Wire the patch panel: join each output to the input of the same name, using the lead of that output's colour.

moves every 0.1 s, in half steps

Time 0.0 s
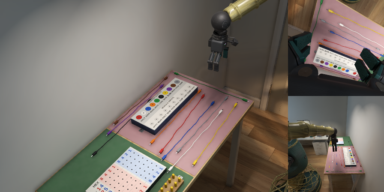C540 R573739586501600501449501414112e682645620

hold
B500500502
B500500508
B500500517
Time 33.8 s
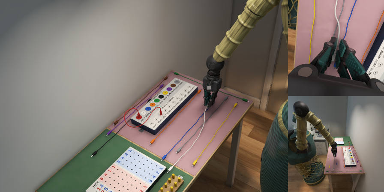C540 R560787570489598486423500563010e626629552

R393440509466500530500e593546637
R392442510464500531500
R392444510464500531500
R394446511464500531500
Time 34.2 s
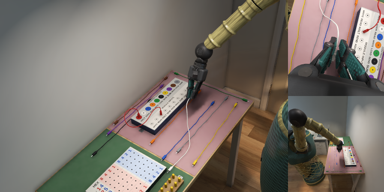C540 R540776571472589464422501563010e641640580

R395448513465500533500
R396448515465500533500e526608623
R396450515464500531500e514616616
R396454515464502531500e500620605
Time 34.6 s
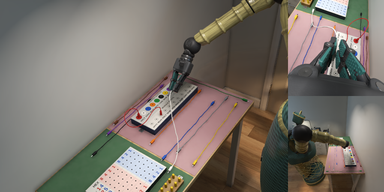C540 R518764574455569443422500562010e645661604

R399460516464502531500e487622593
R401468517464502531500e470612575
R407492519464500531500e447600557
R410520517464500531500e430592543
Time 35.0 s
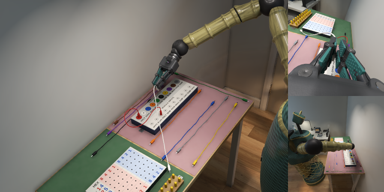C540 R497758577444542429421500562010e638682618

R423552515466502530500e422592536
R436574511468504526500e419588526
R451584504475504521500e431588522
R462584494483502515500
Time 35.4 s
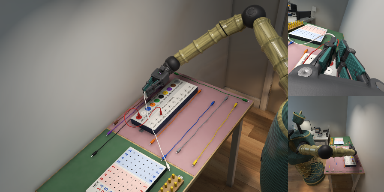C540 R482773579438512422422500562010e621700624

R472570484
R481556480
R487538482500500500500
R492526488
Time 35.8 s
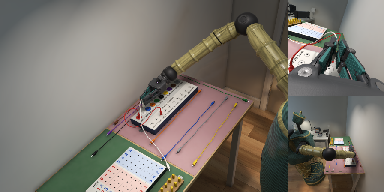C540 R478784576438509422422500562010e614710625

R497514493
hold
R501500497
hold
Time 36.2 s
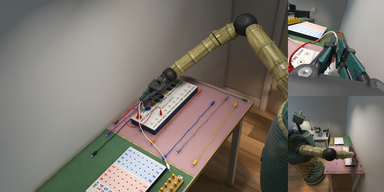C540 R478785576438509422422500562010e613711625

R500502500
R497512499
R497522499
R497526499
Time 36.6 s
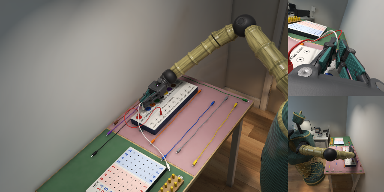C540 R478787576438509422422500562010e611712625

R499522498
R499520498
R500522500
R500528500
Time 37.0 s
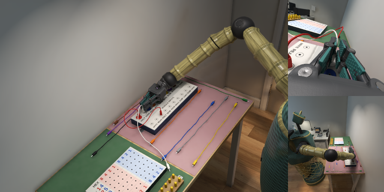C540 R478792576438508422422500562010e610715625

R501532502
R500526500
hold
R500518500
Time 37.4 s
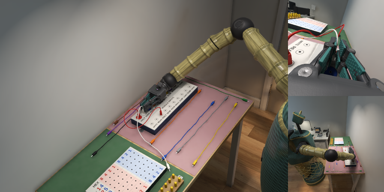C540 R478794576438509422422500562010e609717625

hold
hold
R500510500
R500502500498502501512
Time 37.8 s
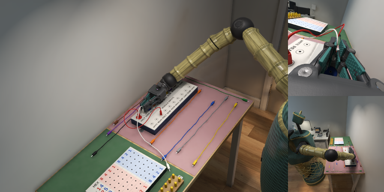C540 R478794576438510422422500562010e609716625

R500500500
hold
hold
R500498500
R504496505
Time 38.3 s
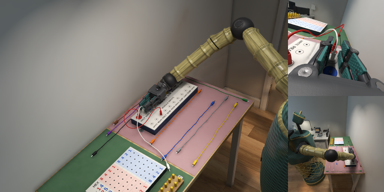C540 R478794576438509422422500562022e609716625

R510490511
R519472520504496498500
R526454525508490494495
R525436515515480490500
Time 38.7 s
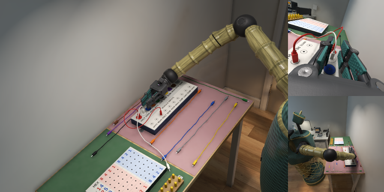C540 R481789580440512421420500560018e613711625

R519426498522472485500
R510424471530464483500
R504426449538458482500
R504430436542456482500
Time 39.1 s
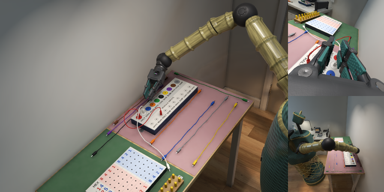C540 R484776578459531414409499542017e606689613

R506434430546454484500
R512440428546452489500
R514448424548450493500
R517466421549450496500
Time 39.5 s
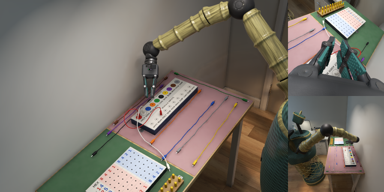C540 R487761562495564424400499505017e595667590

R524486417549448501500
R531510414547448506500
R533528413547446510500
R538536417542440513500
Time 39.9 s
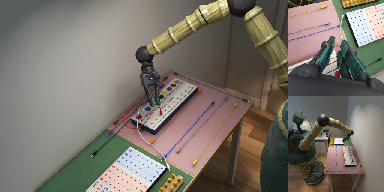C540 R492762546514585449404499472017e588652566

R541538424534432515500
R542538435522424514500e493478450
R543536446515416513500e494490474
R537532453508410512500
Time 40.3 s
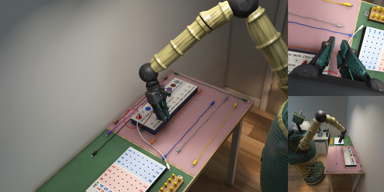C540 R502771530523596481438500422017e587646554

R534530455505408511500
R529532459505406511500
R523532465503406512500e495506504
R517532465499406512500
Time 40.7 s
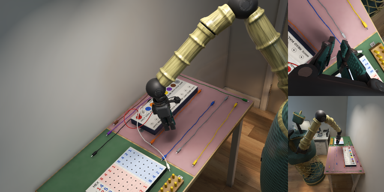C540 R509778522521598501503500400017e585647552

R508532465496404511500
R500532462494404512500
R493532459494404510500e483530535
R488532457491404509500e477540540
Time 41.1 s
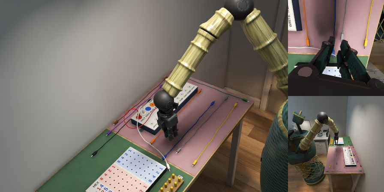C540 R509785513510599509569500427017e582651557

R480534454491404509500e472548543
R476534445490404507500
R473534440488406503500
R476538445489418501500
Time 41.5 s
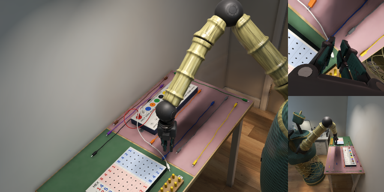C540 R504792502501600505600500490017e574663565

R480546454492436502500
R489550468494460501500e461550512
R495548480496480500500e469540509
R497538495498492501500
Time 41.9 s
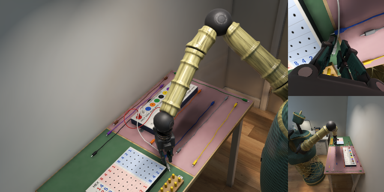C540 R501802495500600500597500524017e566674567

R499526498
R502522499
hold
hold
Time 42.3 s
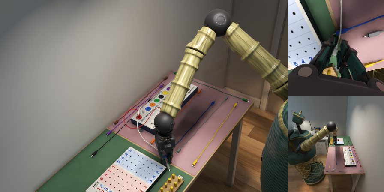C540 R501803495498600498597502525016e566674568

R502508499
R503498501503502496500
R505498502503512501500
R510498506502522508500
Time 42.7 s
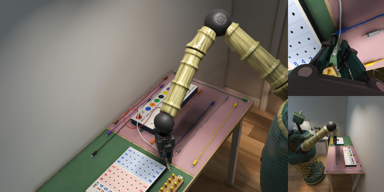C540 R501803495499600498597502524017e566673567

R509498505501516506500
hold
R501500502500502500500
hold
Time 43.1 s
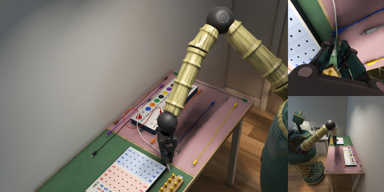C540 R502803495495600499599505515017e568670566

hold
R500500500500498500500
R499502498500482500500e498514514
R499502498500470500500
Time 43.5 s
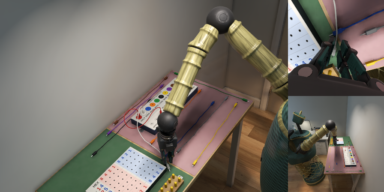C540 R502803495495600499598505520017e568671567

R500506500500476500500
R500508500
R501510497
R496510497
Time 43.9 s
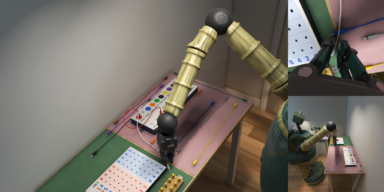C540 R502804495495600498595505530017e567673569

R495508498
R497508499
R500510500
R500512500
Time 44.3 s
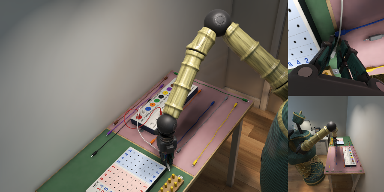C540 R502806495495600498595505530017e566674568

R500512500
R500510500
R500512500
R500512500e493508499
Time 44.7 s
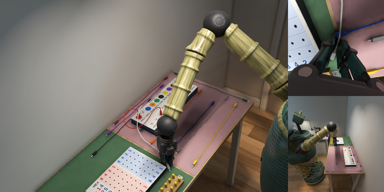C540 R502808495495600498595505530017e565675567

R500498500
hold
hold
hold
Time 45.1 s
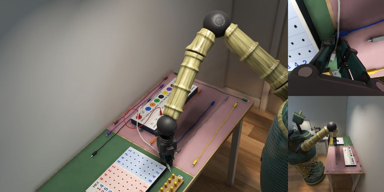C540 R502808495495600498595505530017e565675568

R500500500
hold
R500500500500500500483
hold
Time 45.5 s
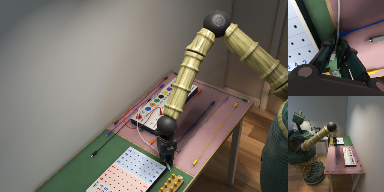C540 R502808495495600498595505530017e565675568

hold
hold
hold
hold
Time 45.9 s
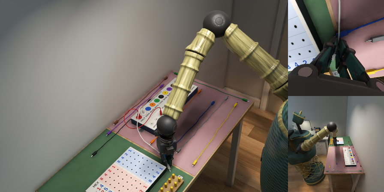C540 R502808495495600498595505530010e565675568

R502490499
R502476499503500501500
R502454504505500502500
R502436513510502502500
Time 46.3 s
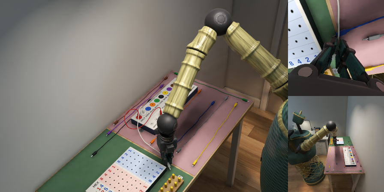C540 R502803495494600500595505530010e567671567

R506424530518502505500
R509422551528502507500e551430468
R513432572537502509500e552426455
R514444589543504510500e547426442
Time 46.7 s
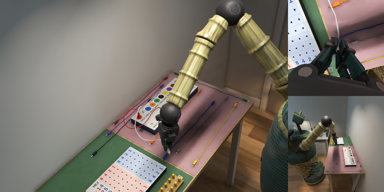C540 R503789504490598514595505529010e578657561

R516450597546504509500e543428433
R516452601547504510500e538438428
R516456601549504510500e532446424
R517458599549504510500e524454422
